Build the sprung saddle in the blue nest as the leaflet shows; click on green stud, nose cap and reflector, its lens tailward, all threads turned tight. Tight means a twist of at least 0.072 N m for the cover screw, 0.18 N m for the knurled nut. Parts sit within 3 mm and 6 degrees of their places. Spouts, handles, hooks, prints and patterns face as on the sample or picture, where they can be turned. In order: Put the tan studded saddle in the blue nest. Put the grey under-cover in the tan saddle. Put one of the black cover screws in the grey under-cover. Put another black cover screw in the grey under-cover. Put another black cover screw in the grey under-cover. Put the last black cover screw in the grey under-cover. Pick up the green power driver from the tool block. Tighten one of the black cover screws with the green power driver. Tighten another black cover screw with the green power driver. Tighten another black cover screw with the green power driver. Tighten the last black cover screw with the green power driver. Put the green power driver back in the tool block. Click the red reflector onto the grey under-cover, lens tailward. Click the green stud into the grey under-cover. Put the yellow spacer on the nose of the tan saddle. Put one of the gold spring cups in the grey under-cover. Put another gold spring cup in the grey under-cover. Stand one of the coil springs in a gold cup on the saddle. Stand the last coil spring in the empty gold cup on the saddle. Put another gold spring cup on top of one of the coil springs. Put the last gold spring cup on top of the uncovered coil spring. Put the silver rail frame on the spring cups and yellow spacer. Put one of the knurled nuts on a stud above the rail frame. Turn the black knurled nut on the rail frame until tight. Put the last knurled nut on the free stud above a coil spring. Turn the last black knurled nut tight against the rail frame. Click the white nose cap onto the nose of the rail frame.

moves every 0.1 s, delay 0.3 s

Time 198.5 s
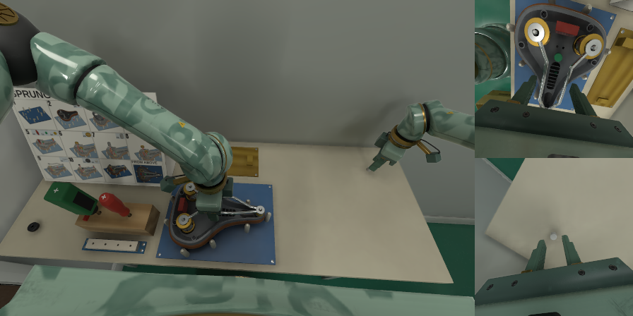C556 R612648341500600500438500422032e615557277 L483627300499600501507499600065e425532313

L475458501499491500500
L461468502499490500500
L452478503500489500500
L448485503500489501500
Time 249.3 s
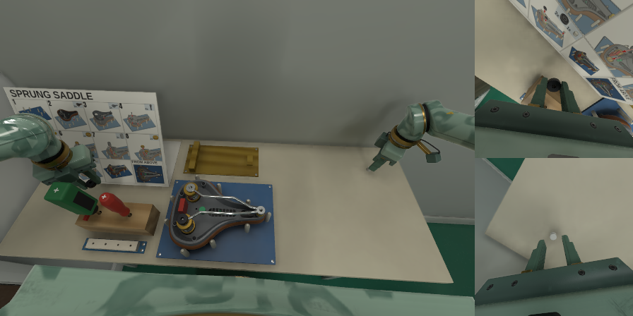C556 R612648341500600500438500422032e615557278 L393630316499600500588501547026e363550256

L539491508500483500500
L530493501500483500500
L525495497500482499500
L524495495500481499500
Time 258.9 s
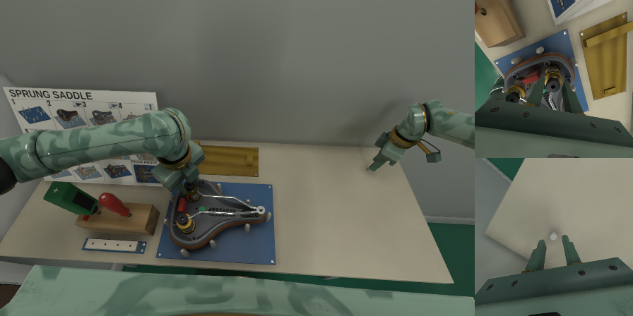C556 R612648341500600500438500422032e615557277 L464626312499600501553499584034e395570292

L500499499499445500500
L500499500500444500500
L500500500500445500500
L500500500500444499500e500499500
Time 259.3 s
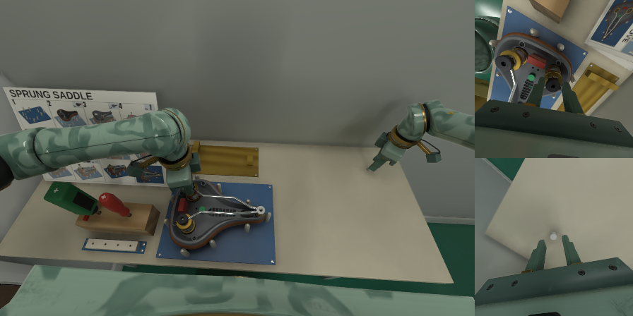C556 R612648341500600500438500422032e615557277 L464626312499600501473499596034e395569293

L500499499499444499500
L500500499499445499500
L500500500499445500500
L500499500499445500500
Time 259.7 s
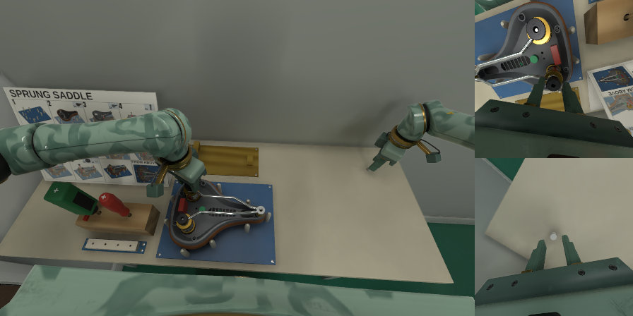C556 R612648341500600500438500422032e615557277 L464626312499600501410499544034e395567294

L500499500500444500500
L499500499500457500500e499500500
L500500499500479499500
hold
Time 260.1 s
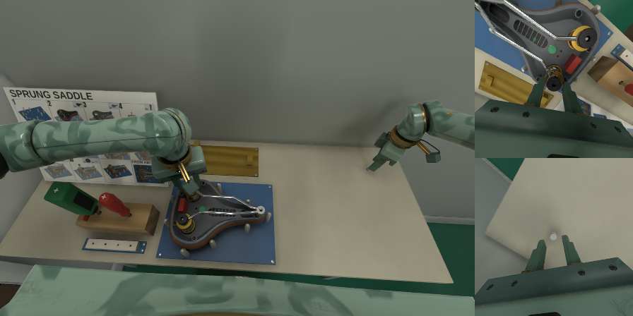C556 R612648341500600500438500422032e615557277 L464626312499600501407499464034e395565295

L500499500
L500499500500500500484
hold
hold
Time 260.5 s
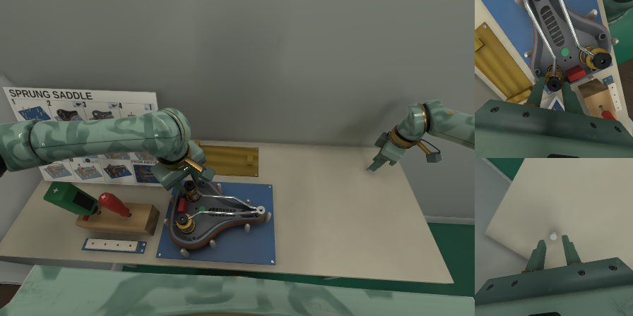C556 R612648341500600500438500422032e615557277 L464626312500600501428500430034e394565295

hold
hold
L500500500500500500490
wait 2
L500500500500524500500
L500500500501547501500
L500500500501555501500
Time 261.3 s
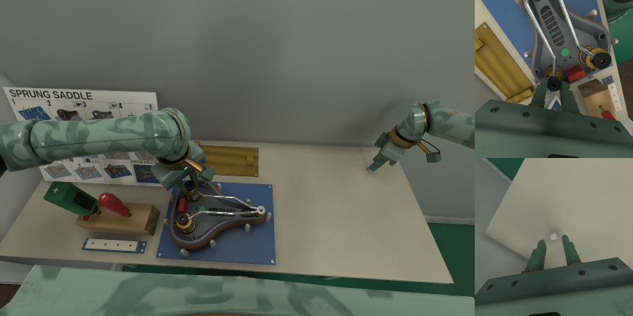C556 R612648341500600500438500422032e615557277 L464626312500600501428500430025e394565295

L500500499501555500500
L499500499501555500500
L499500499501556501500e501506497
L499500500501556501500
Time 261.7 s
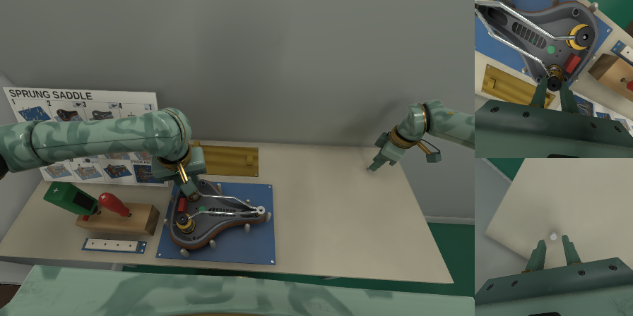C556 R612648341500600500438500422032e615557277 L464626312500600501401500488025e395565295

L499500500501556501500
L499500500501556501500
L498499500501556501500
L498499500501557501500
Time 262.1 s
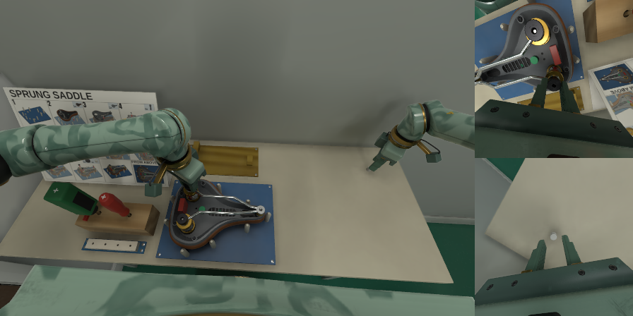C556 R612648341500600500438500422032e615557277 L464626312500600501424499566025e395568293

L499500500501555501500e501506497
L499500501501555501500
L499500501502556500500
L499499501502556500500
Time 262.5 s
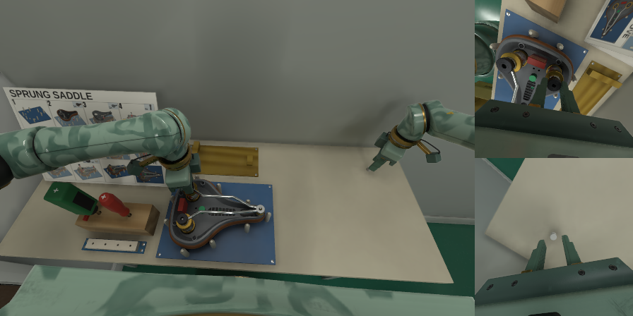C556 R612648341500600500438500422032e615557277 L464626312500600500498500600025e395569293

L499499501502555500500
L499499502502555500500e500506496
L499499502502555500500
L500499502502555500500
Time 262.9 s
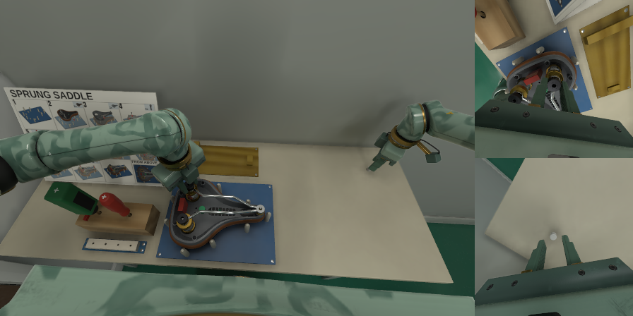C556 R612648341500600500438500422032e615557278 L464626312499600500573501568025e395571292

L500499502502555500500
L500499501501556500500
L500499501501556500500e501507496
L500499501501555499500
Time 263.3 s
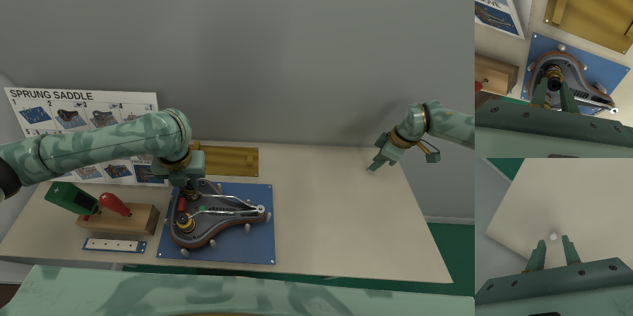C556 R612648341500600500438500422032e615557278 L464626312499600500600501493025e396573291

L500499501501555499500
L501499501501556500500
L501499501501556500500
L501499501501556500500e502508496
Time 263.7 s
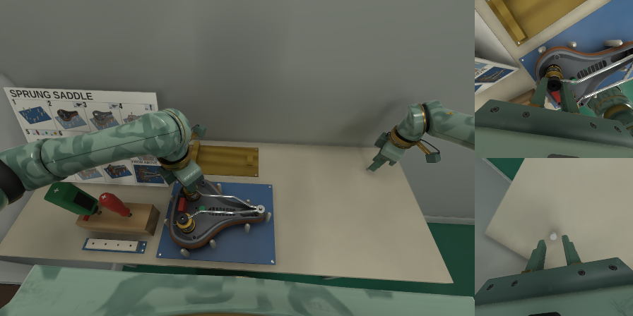C556 R612648341500600500438500422032e615557278 L464626312499600500561501421025e396575290

L501499501501552500510
L500499500501532499509
L500500499501512499500
hold
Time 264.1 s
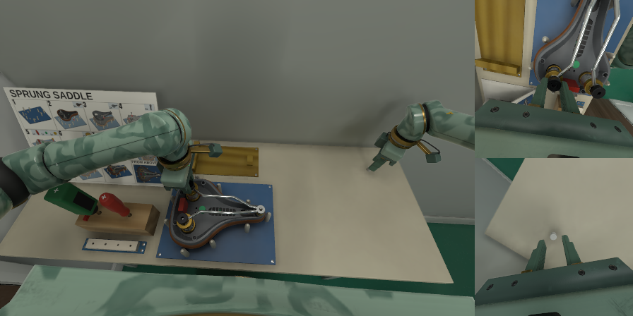C556 R612648341500600500438500422032e615557277 L464626312499600500483500401025e397577288

L500499500500496500500
L500499500499477500500
L500500500499456500500
L500500499500446500500
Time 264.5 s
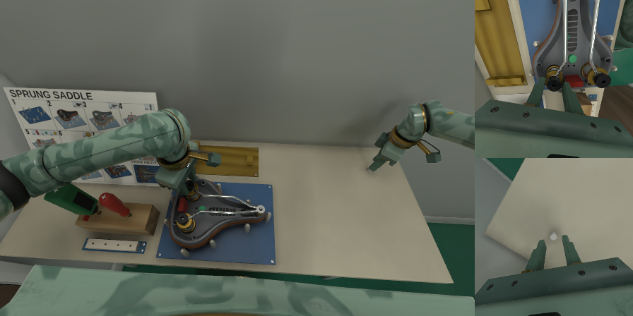C556 R612648341500600500438500422032e615557277 L464626312500600501465501406034e397578288

L500499499500445500500e499497502
L500499500500444499500
L500500500499444499500
L500500499499444500500
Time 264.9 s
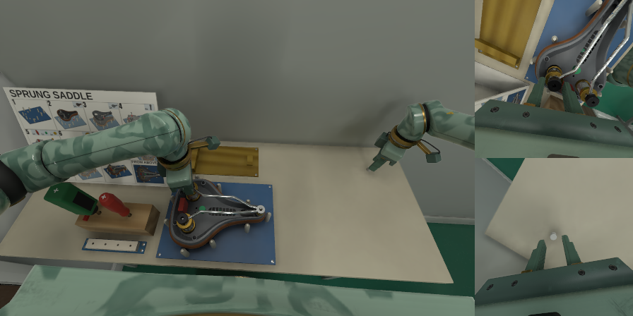C556 R612648341500600500438500422032e615557277 L464626312499600501528501404034e396576289

L500499499499444500500
L500499500500445500500e499497501
L500500500500445500500
L500500499499444500500
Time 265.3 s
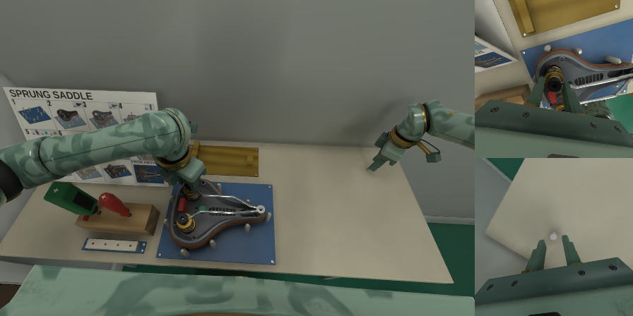C556 R612648341500600500438500422032e615557277 L464626312499600501590501457034e396574290

L500499500499445499500
L500500500500445499500
L500500499500445500500
L500499499499444500500e500498502
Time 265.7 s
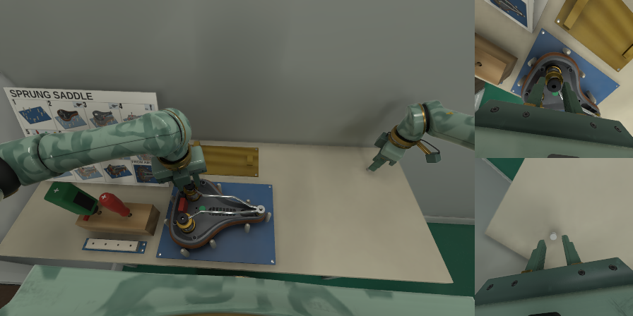C556 R612648341500600500438500422032e615557278 L464626312499600501593500538034e395572291

L500499500499445500500
L500500500499444500500
L500499500500444500500
L500500499500444499500
